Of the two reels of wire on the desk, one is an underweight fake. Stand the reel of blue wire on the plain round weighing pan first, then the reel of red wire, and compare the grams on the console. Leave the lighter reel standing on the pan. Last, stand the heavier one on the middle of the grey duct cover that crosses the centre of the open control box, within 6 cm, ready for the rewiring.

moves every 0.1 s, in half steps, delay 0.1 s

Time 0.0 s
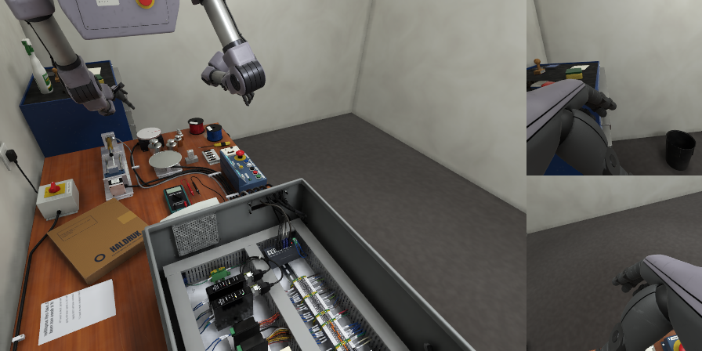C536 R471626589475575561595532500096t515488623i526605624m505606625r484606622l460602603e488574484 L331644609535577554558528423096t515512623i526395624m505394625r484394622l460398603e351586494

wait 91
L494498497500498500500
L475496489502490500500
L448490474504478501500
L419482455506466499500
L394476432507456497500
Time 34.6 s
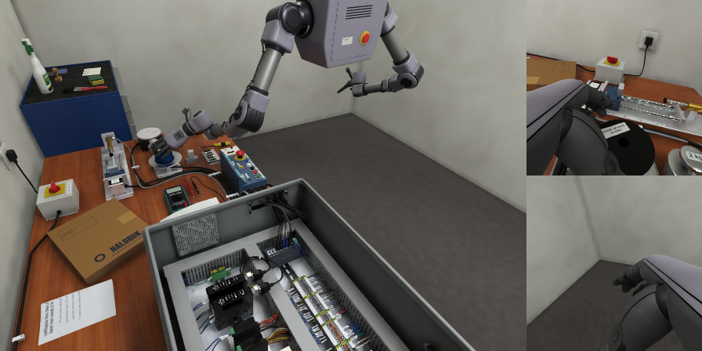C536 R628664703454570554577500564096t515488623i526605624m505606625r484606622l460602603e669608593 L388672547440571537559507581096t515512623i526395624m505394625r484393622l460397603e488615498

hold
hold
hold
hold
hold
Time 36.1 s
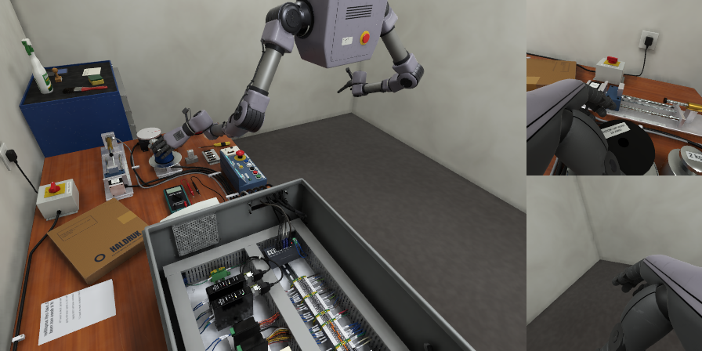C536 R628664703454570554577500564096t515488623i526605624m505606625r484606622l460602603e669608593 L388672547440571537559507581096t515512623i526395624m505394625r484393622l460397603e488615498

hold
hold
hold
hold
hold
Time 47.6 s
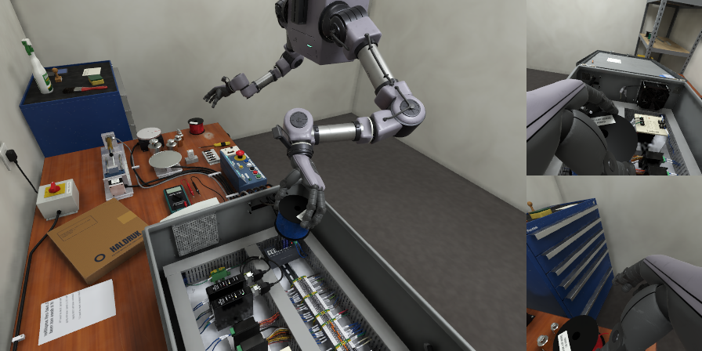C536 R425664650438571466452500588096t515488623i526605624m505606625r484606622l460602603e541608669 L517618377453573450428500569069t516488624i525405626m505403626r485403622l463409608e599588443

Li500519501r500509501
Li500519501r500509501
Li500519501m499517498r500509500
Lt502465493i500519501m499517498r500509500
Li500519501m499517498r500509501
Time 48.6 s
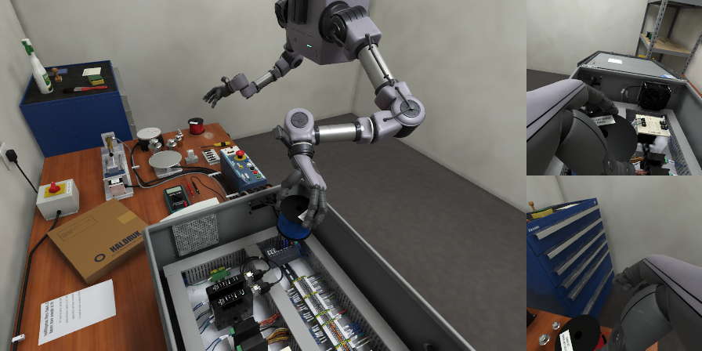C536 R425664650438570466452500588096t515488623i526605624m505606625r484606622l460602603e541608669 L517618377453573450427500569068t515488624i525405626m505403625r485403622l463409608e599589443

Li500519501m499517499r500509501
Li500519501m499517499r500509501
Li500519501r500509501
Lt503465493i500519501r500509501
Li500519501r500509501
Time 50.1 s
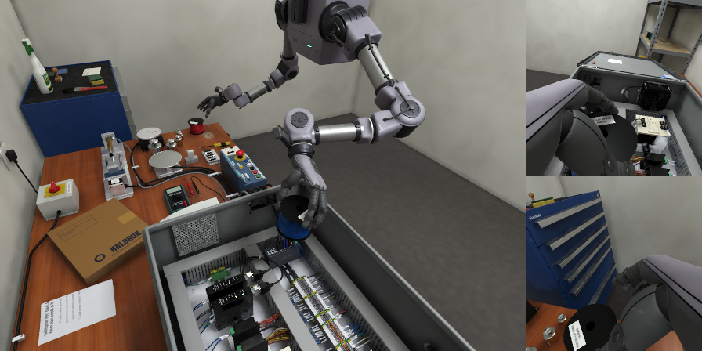C536 R416676645438570466453500588096t515488623i526605624m505606625r484606622l460602603e534618654 L517618377453573450427501569068t515488624i525405626m505403625r485403622l463409608e599589443

Li501518501m499517499r499509501
Li501518501m499517499r499509501
Li501518501m499517499r499509501
Li501518501m499517499r499509501
Li501518501m499517498r499509501
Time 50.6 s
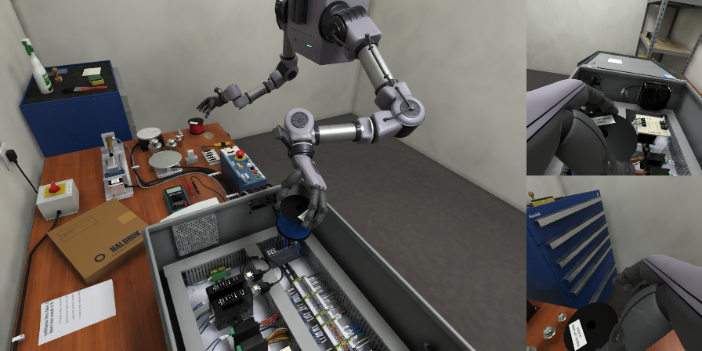C536 R416676645438570466453500588096t515488623i526605624m505606625r484606622l460602603e533619653 L517618377453573450427500569068t515488624i525405626m505403625r485403622l463409608e599589443

Li501518501m499517498r499509501
Li501518501m499517499r499509501
Li501518501m499517499r499509501
Li501518501m499517499r499509501
Li501518501m499517499r499509501
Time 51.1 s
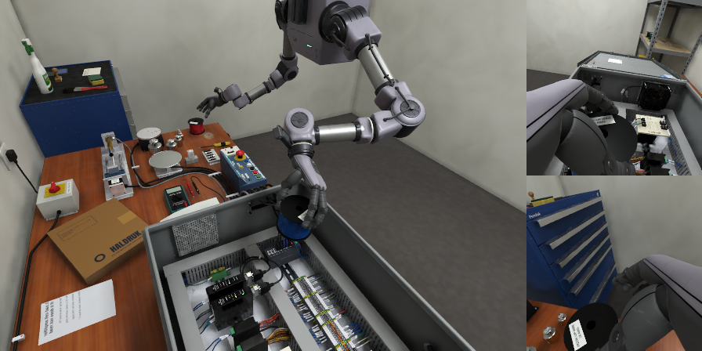C536 R416676645438570466453500588096t515488623i526605624m505606625r484606622l460602603e533619653 L517618377453573450427500569068t515488624i525405626m505403625r485403622l463409608e599589443

R496506497 Li501518501m499517499r499509501
R485516491 Li501518501m499517498r499509501
R472528485 Li501518501m499517498r499509501
R460540476 Li501518501m499517499r499509501
R456544476 Li501518501m499517499r499509501
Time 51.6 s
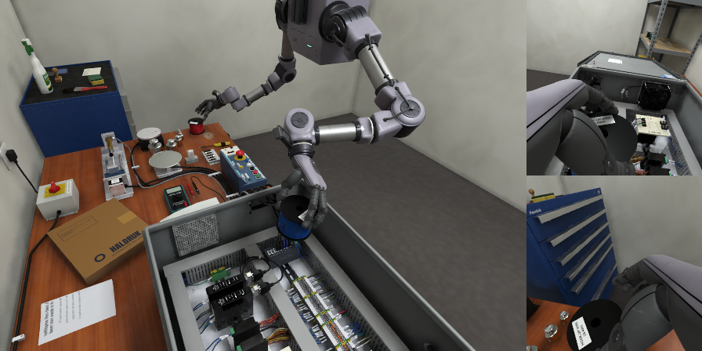C536 R412680643438570466453500588096t515488623i526605624m505606625r484606622l460602603e530621650 L517618377453573450427501569068t515488624i525405626m505403625r485403622l463409608e599589443

R462540477 Li501518501m499517499r499509501
R471532483 Li501518501m499517498r499509501
R480522488 Li501518501m499517498r499509501
R487514494 Li501518501m499517499r499509501
R494506497 Li501518501m499517499r499509501
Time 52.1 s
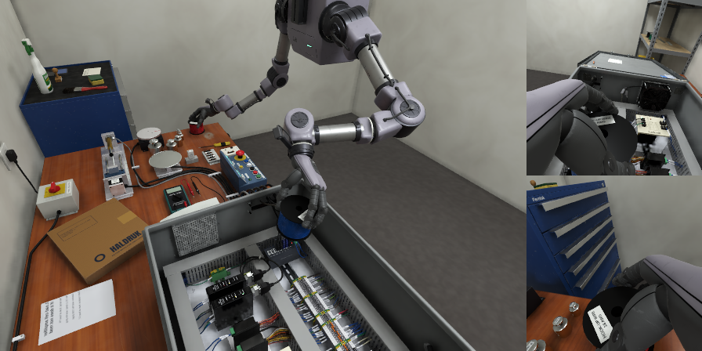C536 R403689638438570466453500588096t515488623i526605624m505606625r484606622l460602603e519624640 L517618377453573450427500569068t515488624i525405626m505403625r485403622l463409608e599589443

Li501518501m499517499r499509501
Li501518501m499517498r499509501
Li501518501m499517498r499509501
Lt504465493i501518501m499517499r499509501
Li501518501m499517499r499509501
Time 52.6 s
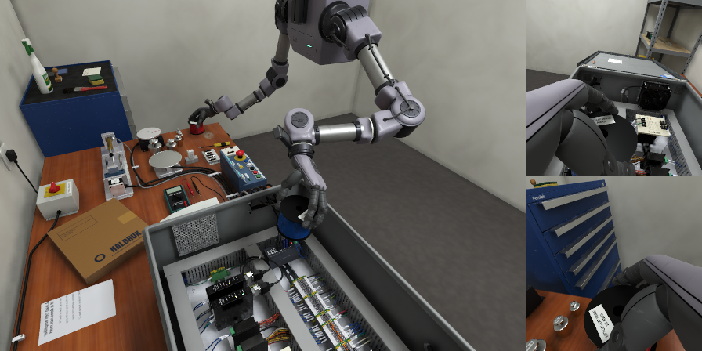C536 R403689638438570466453500588096t515488623i526605624m505606625r484606622l460602603e518624640 L517618377453573450427500569068t515488624i525405626m505403625r485403622l463409608e599589443

Li501518501m499517499r499509501
Lt502465493i501518501m499517499r499509501
Rt500502501i500498501m500498500r500498500l500499501 Li501518501m499517499r499509501
Rt500505501i500495501m500495500r500495500l501497502 Li501518501m499517498r499509500
Rt500504501m500495500 Li502518501m499517498r499509501
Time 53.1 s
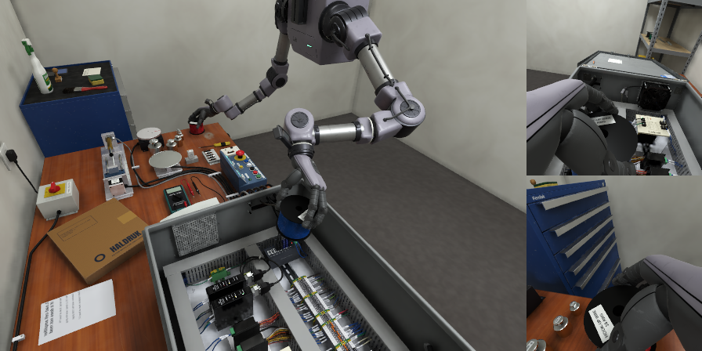C536 R403689638438570466453500588096t515489623i526604625m505605625r484605622l460601604e518624640 L517618377453573450427500569068t516488624i525405626m505403625r485404622l463409608e599589443

Rt500504501i500495500m500495500r500495500 Li502518501m499517499r499509501
Rt500506500i500495500m500495500r500495500l501496502 Li502517501m499517499r499509501
Ri500499500m500495500r500495500l501496502 Li502517501m499517499r499509501
Rt500504500i500501500m500495500r500495500l501496502 Li502517501m499517498r499509501
Rt500505500m500495500r500495500l501496502 Li502517501m499517498r499509501
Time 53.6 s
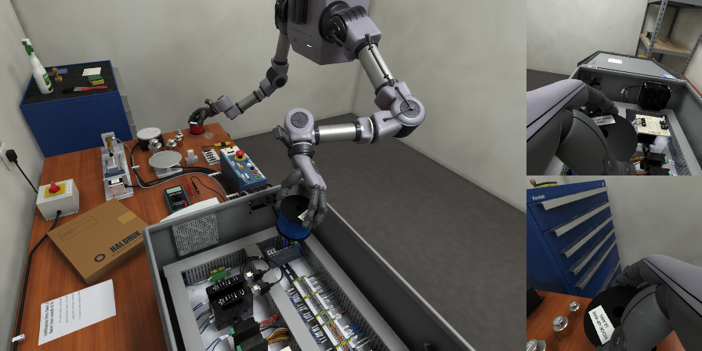C536 R403689638438571466453500588085t515498624i525599625m505597625r485597622l462595607e518624640 L517618377453573450427500569068t516488624i525405626m505403625r485403622l463409608e599589443

Rt500506500m500495500r500495500l501496502 Li502517501m499517498r499509501
Rt499500500m500499500r500495500l501496501 Li502517501m499517499r499509501
Rt500516501i499490502m500496500r500498500l500498501 Li502517501m499517499r499509501
Rt501534498i499481502m500491500r500496500 Li502517501m499517499r499509501
Rt502547494i498476501m500488499r500494500 Li502517501m499517498r499509501
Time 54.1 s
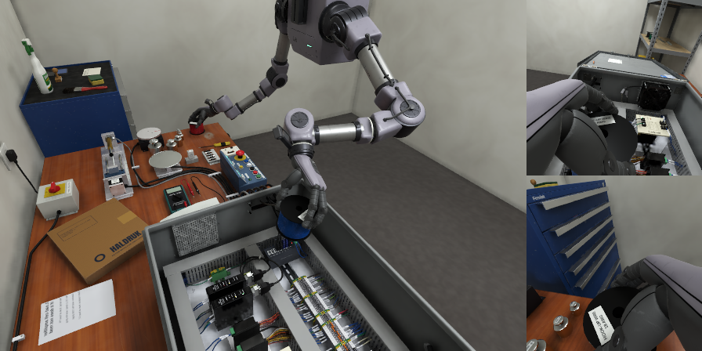C536 R403689638438571466453500588079t515500625i525596626m505593625r485592622l463589609e518624640 L517618377453573450427500569068t516488624i525405626m505403625r485403622l463409608e599589443

Rt502544494m500488499r501492500l500498501 Li502517501m499517498r499509501
Rt502543493i498476500m500485499l500495501 Lt502465493i502517501m499517498r499509501
Ri498476500 Li502517501m499517499r499509501
Ri498476500r501491500l500498501 Li502517501m499517499r499509501
R500502500500500502500i498476500l500501500 Li502517501m499517499r499509501
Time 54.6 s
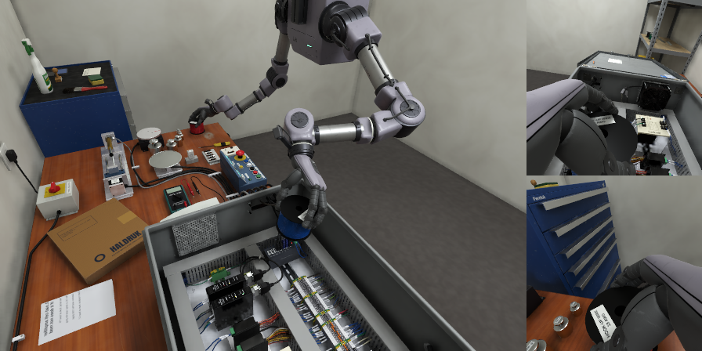C536 R403689638438571467453500588074t516505624i525595626m505593625r485593621l464587609e518624639 L517618377453573450427500569068t516488624i525405626m505403625r485403622l463409608e599589443

Li502517501m499517498r499509501
R500492500l500498501 Li502517501m499517498r499509501
R500474500 Li502517501m499517499r499509501
R498448500 Li502517501m499517499r499509501
R496416499500498500500 Li502517501m499517499r499509501
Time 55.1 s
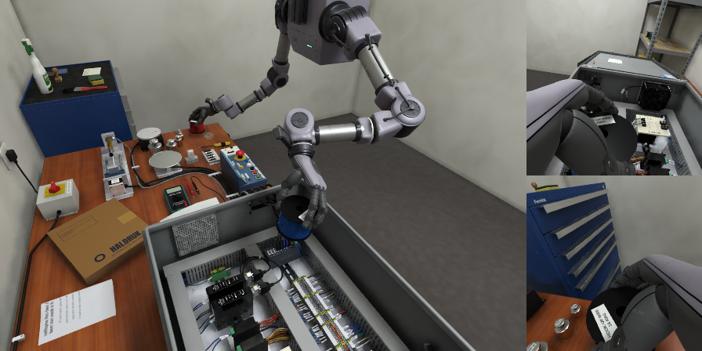C536 R403686638437570467453500588074t515505624i525595626m505593625r485593621l464587610e519624640 L517618377453573450427500569068t516488624i525405626m505403625r485403622l463409608e599589443

R496398489500492500500 Li502517501m499517498r499509501
R493398470500482500500t502541493i498476500m500484498l499501500 Li502517501m499517498r499509501
R485412447500476500500 Li502517501m499517498r499509501
R480436419500470500500 Li502517501m499517499r499509501
R475460402500468502500 Li502517501m499517499r499509501
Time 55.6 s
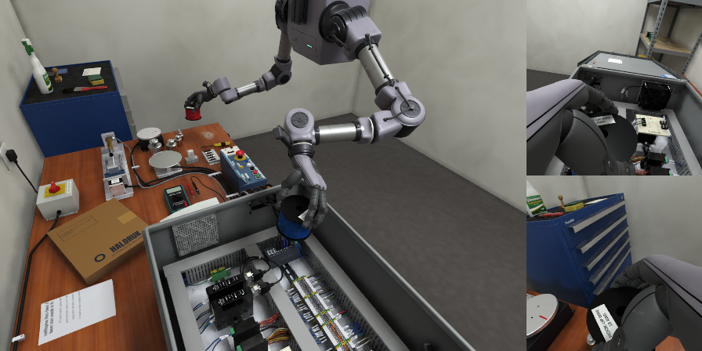C536 R402663630442570459442500581073t514506624i525595626m505593625r485593621l464587610e524622647 L517618377453573450427500569068t516488624i525405626m505403625r485403622l463409608e599589443

R476480394500466500500 Li502517501m499517499r499509501
R475490392500464500500 Li502517501m499517498r499509501
R473492389500462500500 Li502517501m499517498r499509501
R475492392500462500500 Li503517501m499517499r499509501
R475492392500462500500 Li503517501m499517499r499509501
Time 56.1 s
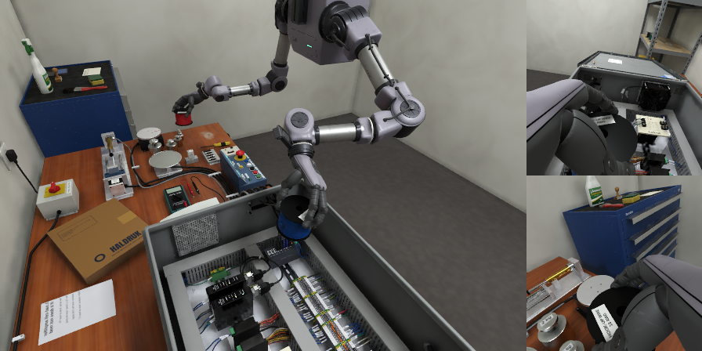C536 R396659602458570443419500559073t514506624i525595626m505593625r485593621l464587610e518626632 L517618377453573450427501569068t516488624i525405626m505403625r485403622l463409608e599589443

R474494394500462500500 Li503517501m499517499r499509501
R473494391500462502500 Li503517501m499517498r499509501
R473494391500464500500 Li503517501m499517498r499509501
R475494392502466500500t504540493i498477500 Lt502465493i503517501m499517498r499509501
R473494389502468500500 Li503517501m499517499r499509501
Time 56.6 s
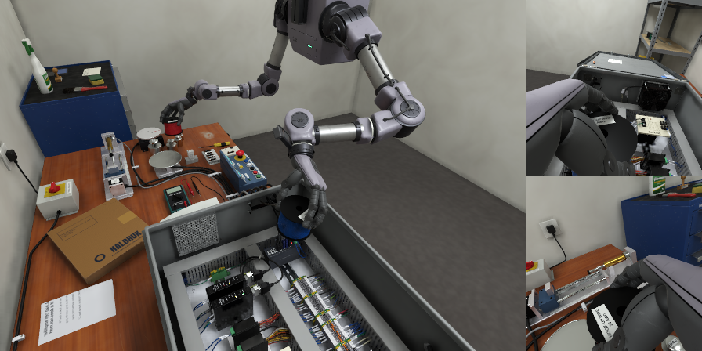C536 R390658573479570432405500530073t514506624i525595626m505593625r485593621l464587610e506626616 L517618377453573450427501569068t516488624i525405626m505403625r485403622l463409608e599589443

R475500392500472500500 Li503517501m499517499r499509501
R477514400500478500500 Li503517501m499517499r498509501
R481540415500486500500 Li503517501m498517498r498509501
R487556439500494500500 Li503517501m498517498r498509501
R495558471 Li503517501m498517498r498509501
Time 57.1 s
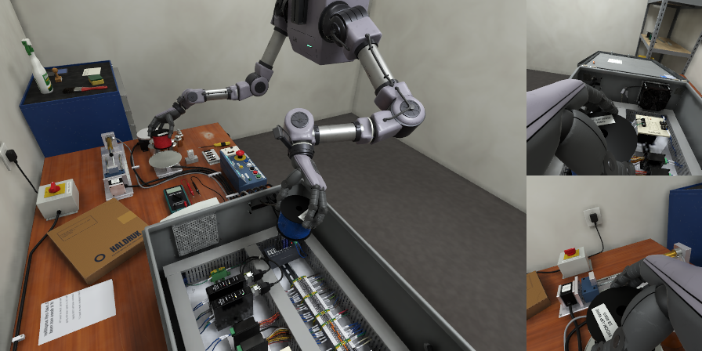C536 R385663548493570429401500510073t515506624i525595625m505593625r485593621l464587610e493620599 L517618377453573450427501569068t515487624i525405626m505403625r485403622l463409608e599589443

R499542496 Li503516501m498517499r498509501
Li503516501m498517499r498509501
R498504502 Li503517501m498517499r498508501
Li503517501m498517498r498508501
Li503517501m498517498r498508501
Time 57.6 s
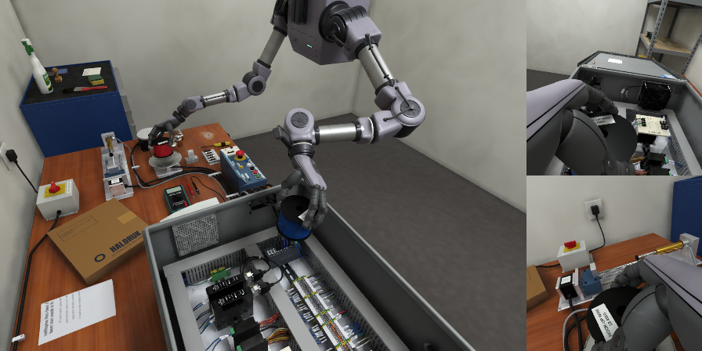C536 R385670546492570429401499510073t515506624i525595625m505593625r485593621l464587610e490618596 L517618377453573450427500569068t515487624i525405626m505403625r485403622l463409608e599589443

Li503516501m498518499r498508501
Li503516501m498517499r498508501
R500498500 Li503516501m498517499r498508501
Li503517501m498518498r498508501
Li503517502m498518499r498508501
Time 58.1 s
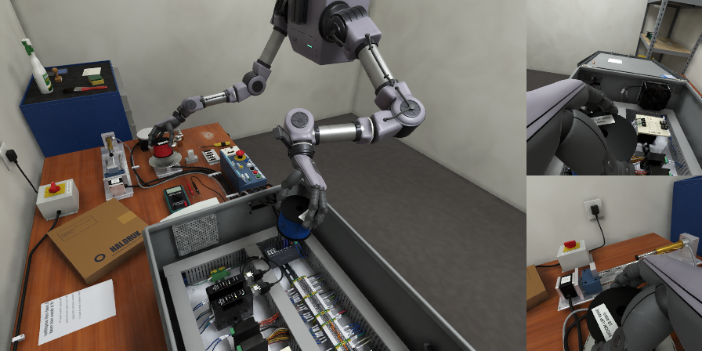C536 R385670546492570429401499510073t515506624i525595625m505593625r485593621l464587610e490618596 L517618377453573450427500569068t515487624i525405626m505403625r485403622l463409608e599589443

Li503517502m498518499r498508501
Li503517501m498518498r498508501
R500502500502500500500 Li503517501m498518499r498508501
R500512498506498503500 Li503517501m498518499r498508501
R502522498509498504500 Li503516501m498518499r498508500
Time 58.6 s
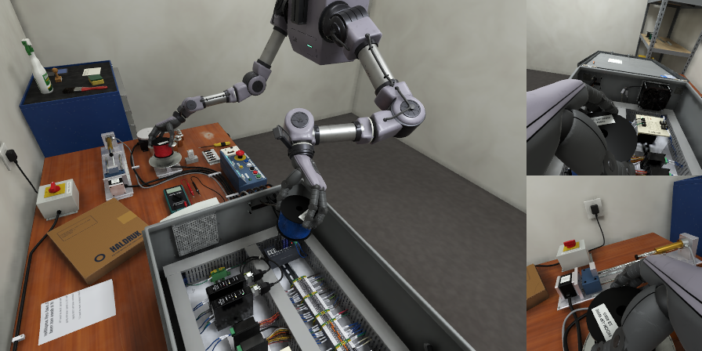C536 R385671546492570429401499510073t515506624i525595625m505593625r485593621l464587610e490618596 L517618377453573450427500569068t515487624i525405626m505403625r485403622l463409608e599589443

R500524498509500504500 Li503516501m498518498r498508500
R500522498508500503500 Li503516501m498518498r498509501
R498520498 Li503517501m498518498r498510501
R498516500 Li503517501m498518499r498510501
R498508502 Li503517501m498518499r498509501
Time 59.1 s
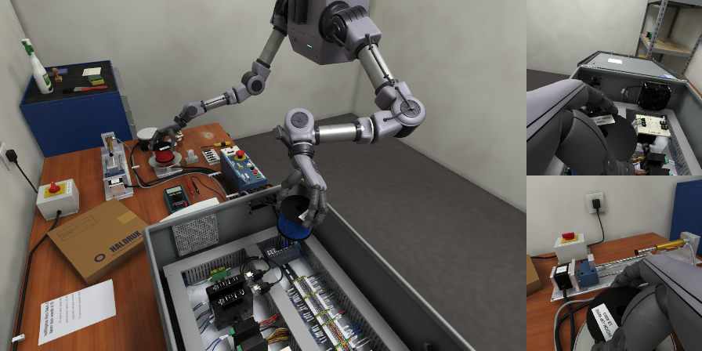C536 R385677546491574434400496509073t515506624i525595625m505593625r485593621l464587610e489617594 L517618377453573450427500569068t515487624i525405626m505403625r485403621l463409608e599589443

R500502502i499476500r500490501 Lt503465493i503516501m498518499r498509501
R502500502500502500500 Li503516501m498518498r498509501
Li503516501m498518498r498509501
Li503517502m498518499r498509501
Li503517501m498518499r498509501
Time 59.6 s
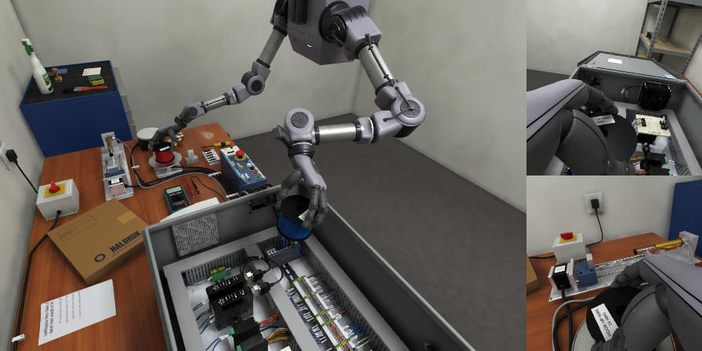C536 R385677546490574434401495510073t516506624i525595625m505593625r485593622l464587610e489617594 L517618377453573450427500569068t515487624i525405626m505403625r485403621l463409608e599589443

Li503517501m498518499r498509501
Li503517501m498518499r498509501
Li503517501m498518498r498509501
Li503517501m498518498r498509501
R500502498t502526498i499484501m500489499r500494500 Li503517501m498518498r498509501
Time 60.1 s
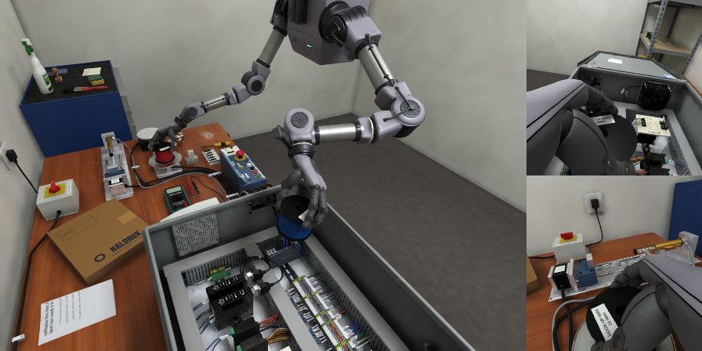C536 R385678546490574434401495510073t516507624i525595625m505593625r485593622l464587610e489617594 L517618377453573450427500569068t515487624i525405626m505403625r485403621l463409608e599589443

Rt500506500i500496501m500497500r500499500 Li503516501m498518499r498509501
Rt499500500i500501500m500501500r500501500 Li503516501m498518499r498509501
Rt500501500l500501500 Li503517501m498518499r498509501
Rt500501500m500501500r500501500l500502499 Li503517502m498518499r498509501
Rt500501500i500500501m500501500r500501500 Li503517501m498518498r498509501
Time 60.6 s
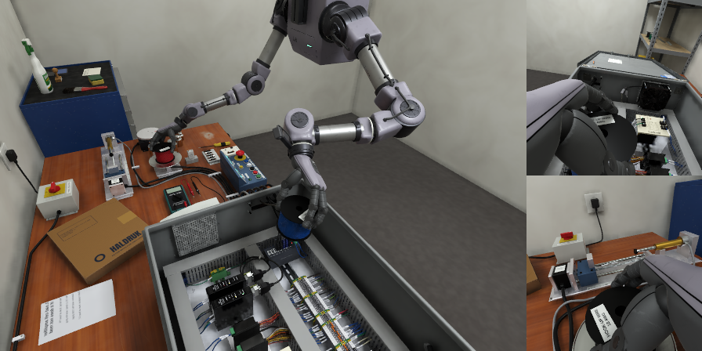C536 R385678546490574434401496510078t516503624i525598625m505595625r485594622l463588609e489617594 L517618377453573450427500569068t515487624i525405626m505403625r485403621l463409608e599589443

Rt499498500i500503500m500504500r500504500l499504499 Li503517501m498518498r498509501
Rt499492500i500504500m500507500r499507500l498507497 Li503517501m498518499r498509501
Rt498487499i501508498m500509500r499510500l497513494 Li503517501m498518499r498509501
R498500500t499486499i501506499m500507500l498510496 Li503517501m498518499r498509501
Rt500492499i500503500r500505500l498511495 Li503517501m498518498r498509501
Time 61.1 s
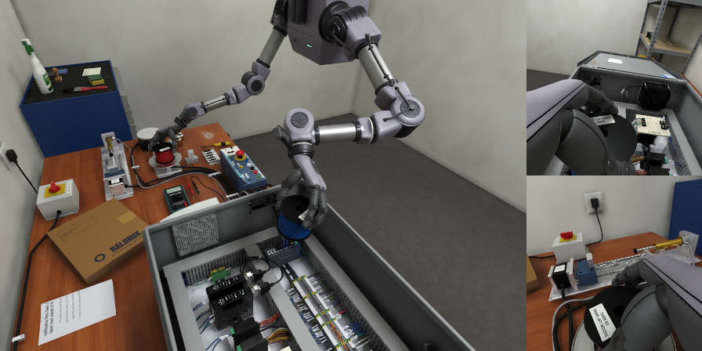C536 R385678546490574434401496510096t515492623i526604624m505603626r484603622l462594607e489617594 L517618377453573450427500569068t515487624i525405626m505403625r485403621l463409608e599589443

Rm500502500 Li503517501m498518498r498509501
Li503517501m498518498r498509501
Rt500501500 Li503517501m498518499r498509501
R500496502 Li503516501m498518499r498509501
R502484513 Li503516501m498518499r498509501
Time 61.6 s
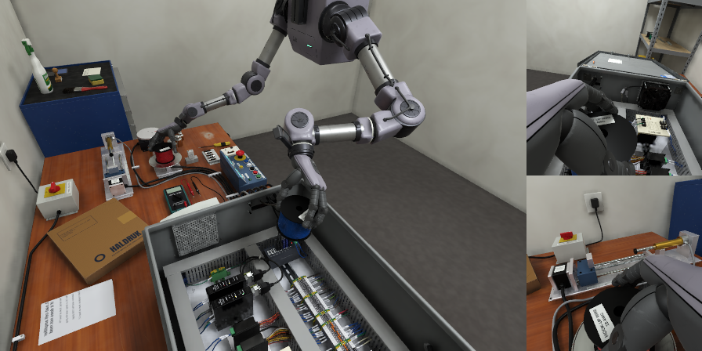C536 R385678546490574434401496510096t515488623i526604625m505606626r484606622l460602603e488616594 L517618377453573450427500569068t515487624i525405626m505403625r485403621l463409608e599589443

R504474523 Li503517501m498518498r498509501
R505470527 Li503517502m498518499r498509501
R504472523 Li503517502m498518499r498509501
R502484513 Li503517501m498518498r498509501
Li503517501m498518499r498509501
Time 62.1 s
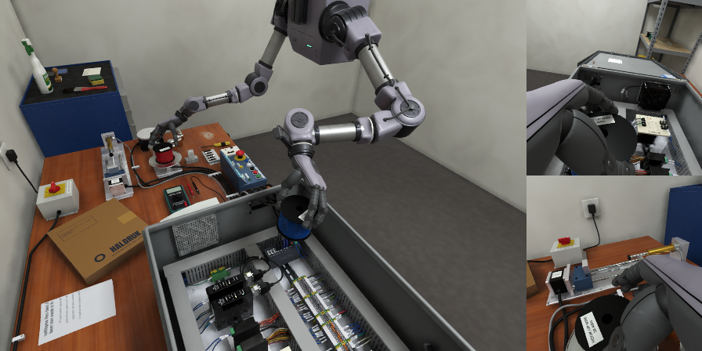C536 R386671552490574434401496510096t515488623i526604625m505606626r484606622l460602603e492619598 L517618377453573450427500569068t515487624i525405626m505403625r485403621l463409608e599589443

Li503517501m498518499r498509501
Li503517501m498518499r498509501
Li503517501m498518498r498509501
Li503516501m498518498r498509501
Li503516501m498518498r498509501
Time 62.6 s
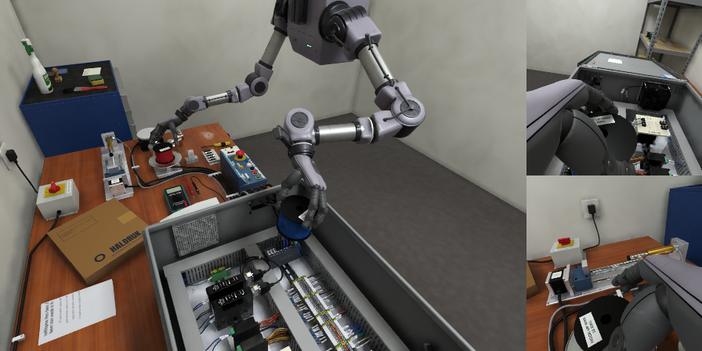C536 R386671552490574434401496510096t515488623i526604625m505606626r484606622l460602603e493620598 L517618377453573450427500569068t515487624i525405626m505403625r485403621l463409608e599589443

Li503517501m498518499r498509501
Lt504466493i503517501m498518499r498509501
Li503517501m498518499r498509501
Li503517501m498518498r498509501
Lt502465493i503517501m498518498r498509501
